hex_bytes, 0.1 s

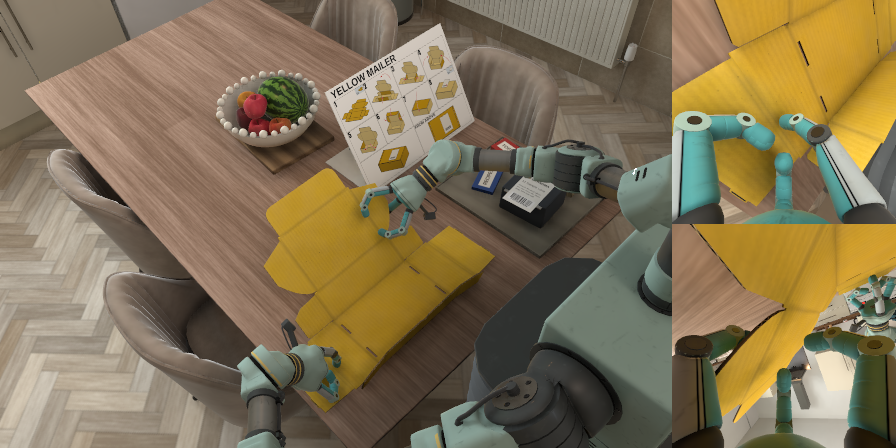R -11 1036 895, -79 47 -39, -7 -70 -71, 48, tips 0 -32 133, 27 16 132, -28 16 132. L -107 1113 575, 46 78 43, 55 -63 55, 11, tips 0 2 147, 17 -10 109, -16 -10 108. Base. Camera 1127, -7 75 66, 100 9 0

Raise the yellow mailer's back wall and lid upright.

83384D7D07CB82372DA9D800800800800800800800800800800800800800800800EC08007E87FF800800800800800800800800800
